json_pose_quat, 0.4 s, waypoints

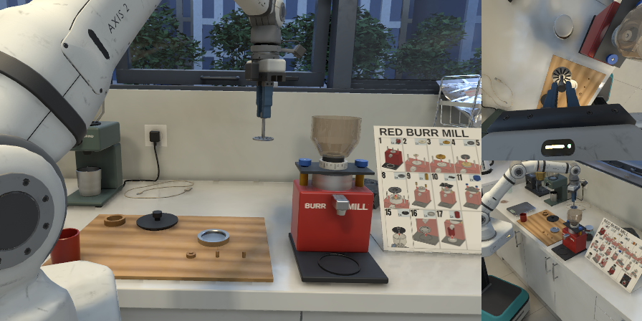R 537 445 1095, 0 1 -100, 2 -100 -1, 15. Base. Camera 154 -308 1158, 39 90 -21, 92 -39 2
{"arm": {"position": [0.537, 0.445, 1.095], "rotation": [0.006, -1.000, -0.011, -0.002], "gripper": 0.015}, "base": [0.000, 0.000, 0.000]}

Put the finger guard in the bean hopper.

{"arm": {"position": [0.563, 0.394, 1.163], "rotation": [0.005, -1.000, -0.012, -0.002], "gripper": 0.007}, "base": [0.000, 0.000, 0.001]}
